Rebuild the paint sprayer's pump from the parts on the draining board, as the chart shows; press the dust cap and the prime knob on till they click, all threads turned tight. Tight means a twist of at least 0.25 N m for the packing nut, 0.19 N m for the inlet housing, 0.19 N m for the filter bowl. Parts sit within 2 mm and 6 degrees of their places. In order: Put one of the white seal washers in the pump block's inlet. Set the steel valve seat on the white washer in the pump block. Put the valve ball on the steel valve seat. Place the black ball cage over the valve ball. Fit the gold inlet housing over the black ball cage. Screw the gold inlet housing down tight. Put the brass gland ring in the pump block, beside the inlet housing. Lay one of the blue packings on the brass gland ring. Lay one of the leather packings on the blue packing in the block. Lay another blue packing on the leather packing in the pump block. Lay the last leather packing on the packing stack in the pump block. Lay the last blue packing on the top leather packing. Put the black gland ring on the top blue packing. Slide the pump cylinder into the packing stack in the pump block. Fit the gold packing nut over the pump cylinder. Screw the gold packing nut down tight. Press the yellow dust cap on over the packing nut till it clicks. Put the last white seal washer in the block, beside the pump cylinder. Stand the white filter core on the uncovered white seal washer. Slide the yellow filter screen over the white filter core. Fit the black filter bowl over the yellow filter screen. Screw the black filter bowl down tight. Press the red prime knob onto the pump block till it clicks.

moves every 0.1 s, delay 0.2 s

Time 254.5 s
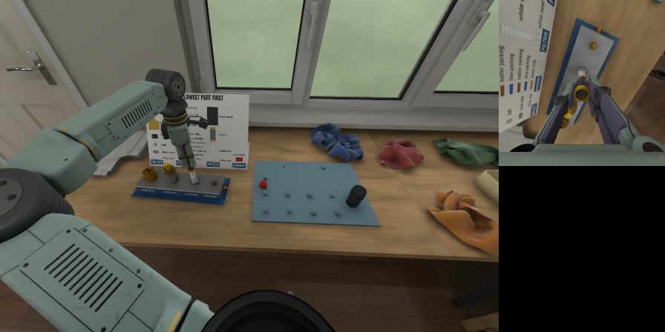C544 R452611371500600500527500404022e429557284

hold
hold
hold
hold
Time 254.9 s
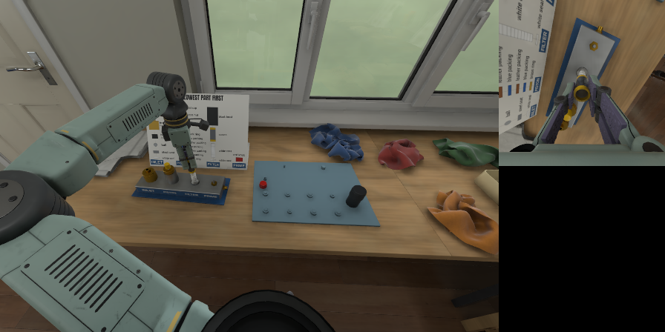C544 R452613371500600501527501404022e428558284

hold
R500501500
R500498500
R500495500
R500493500
R500495500
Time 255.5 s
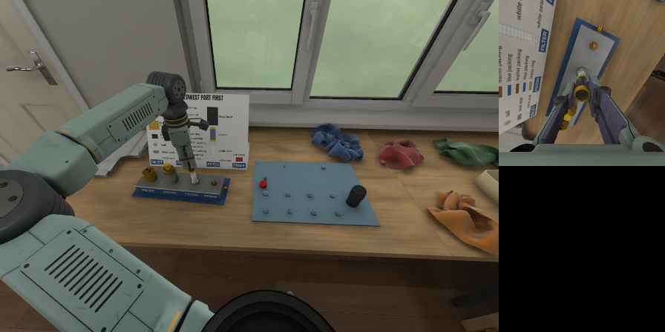C544 R452612371500600500527500404022e429557284

hold
hold
hold
hold
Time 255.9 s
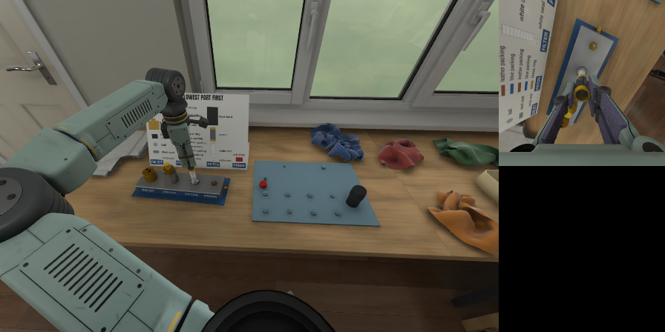C544 R452610371500600500527500404022e429557284

hold
hold
hold
hold
R500501500499500500500
R499502500
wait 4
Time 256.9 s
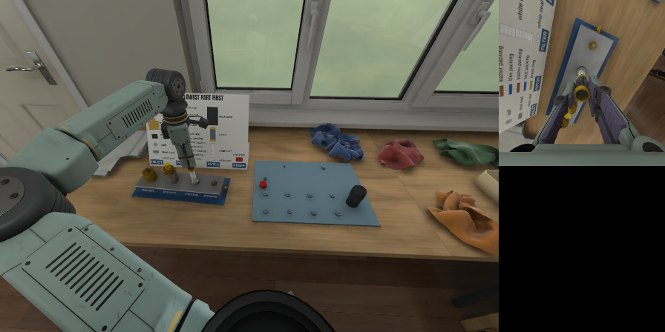C544 R452611371500600499527499404022e429557284

hold
hold
hold
hold
R500500500501500500500
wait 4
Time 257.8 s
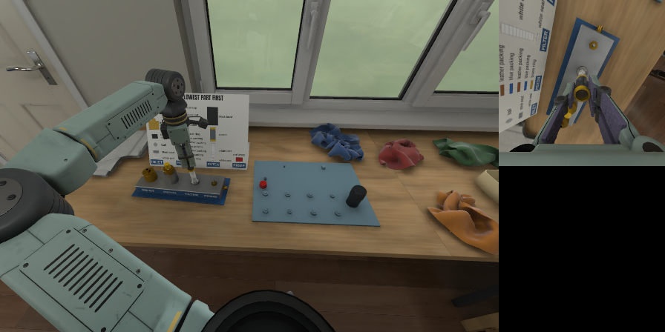C544 R452611371500600500527500404022e429557284

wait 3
R500502500
R500505500
R500507500
R500506500
hold
R500501500
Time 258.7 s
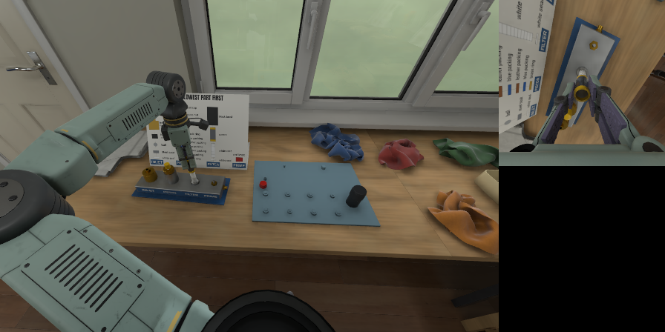C544 R452613371500600500527500404022e428558284

hold
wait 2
R500506500
R500513500
R500518500
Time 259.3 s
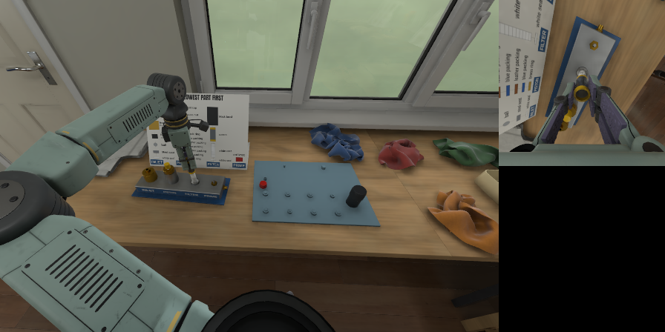C544 R452614371500600500527500404022e428559284

R500519500
R500519500
R500519500
R500516500
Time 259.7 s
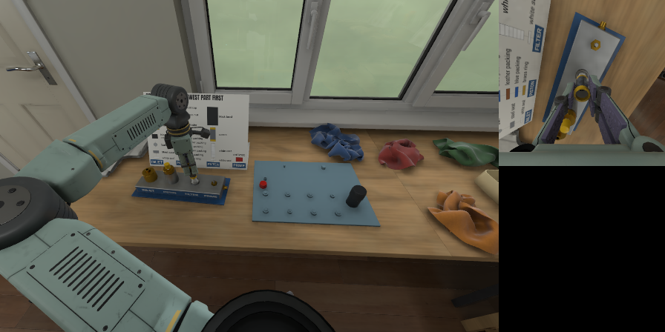C544 R452622371500600500527500404022e427562284

R500512500
R500507500
hold
hold
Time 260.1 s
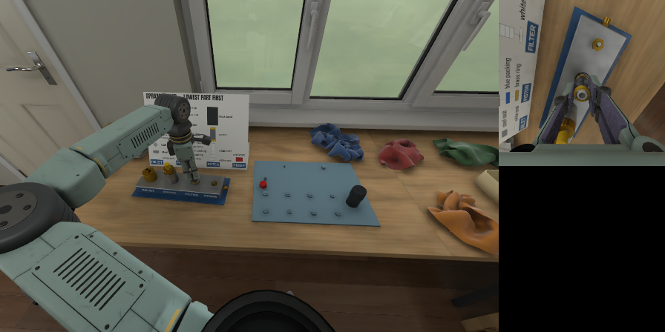C544 R452627371500600500527500404022e427565284

hold
hold
R500501500500500500510
hold
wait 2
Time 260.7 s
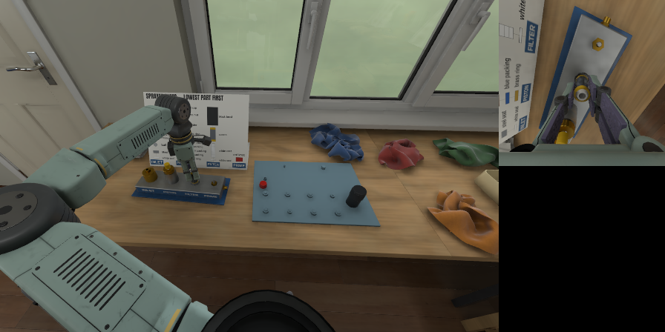C544 R452627371500600500527500404024e427565284

hold
hold
R500495500
R500487500
R501476500
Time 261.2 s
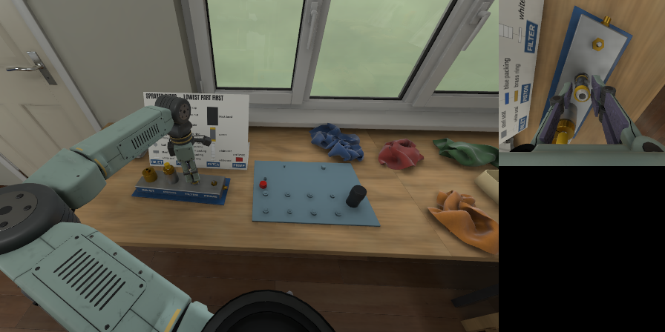C544 R452627371500600500527500404032e427564284

R502466500
R514466498
R534478496
R550491494499499500526
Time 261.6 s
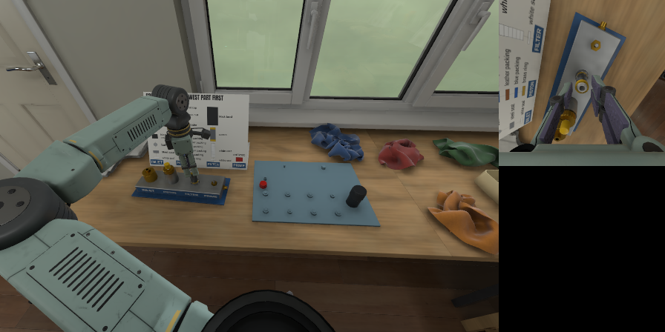C544 R453616371500600501527501404032e428558284

R557498493499498500500
R557500493500496500500
R557501493500494499500
R558501493500492499500
